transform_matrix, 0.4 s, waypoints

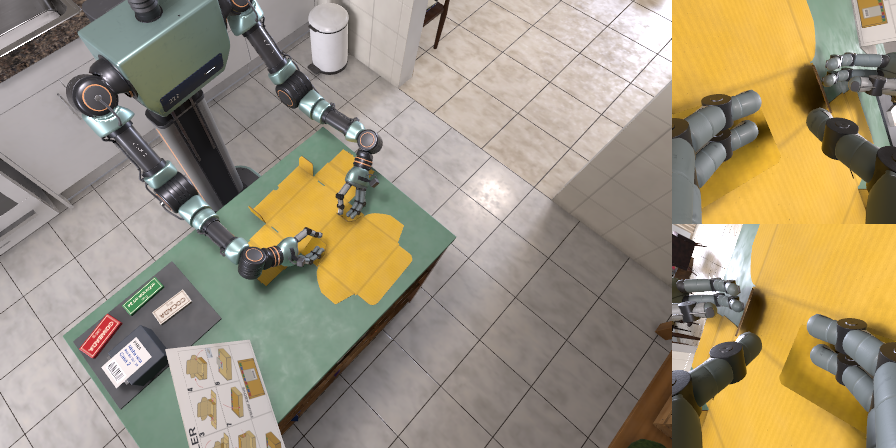R 644 -62 63, 28 83 -48, 42 -56 -72, 32, tips 0 -24 146, 12 23 147, -12 26 147. L 643 78 64, 28 -83 -49, -42 -56 72, 32, tips 0 24 146, 12 -23 147, -12 -26 147. Base. Camera 1003 -370 1251, -27 30 -91, 76 65 -1
right matrix: 0.866 0.415 0.279 0.644 0.000 -0.558 0.830 -0.062 0.500 -0.718 -0.483 0.063; gripper: 0.032; thumb: 0.000 -0.024 0.146; index: 0.012 0.023 0.147; middle: -0.012 0.026 0.147
left matrix: 0.865 -0.415 0.280 0.643 -0.001 -0.561 -0.828 0.078 0.501 0.716 -0.486 0.064; gripper: 0.032; thumb: 0.000 0.024 0.146; index: 0.012 -0.023 0.147; middle: -0.012 -0.026 0.147
base: 0.000 0.000 0.000

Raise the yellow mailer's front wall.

right matrix: 0.873 0.404 0.273 0.641 0.006 -0.568 0.823 -0.107 0.488 -0.717 -0.499 0.111; gripper: 0.030; middle: -0.012 0.023 0.146
left matrix: 0.851 -0.448 0.272 0.639 -0.027 -0.557 -0.830 0.115 0.524 0.699 -0.487 0.116; gripper: 0.040; thumb: 0.000 0.032 0.146; index: 0.012 -0.031 0.147; middle: -0.012 -0.032 0.147
